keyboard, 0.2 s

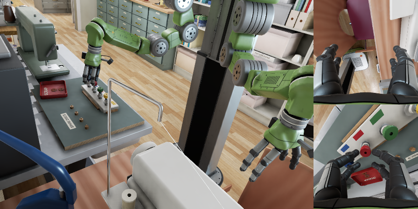R -262 520 1019, -14 99 1, -4 0 -100, 29, tips 19 -22 147, 18 22 147, -18 23 146, -18 -22 147. L 366 444 458, 0 100 0, -93 0 -38, 126, tips 18 74 147, 18 -74 147, -18 -74 147, -18 74 147. Base. Camera 625, 6 52 85, 99 -12 0

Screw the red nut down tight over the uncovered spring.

R> d1 s7 q23 x1
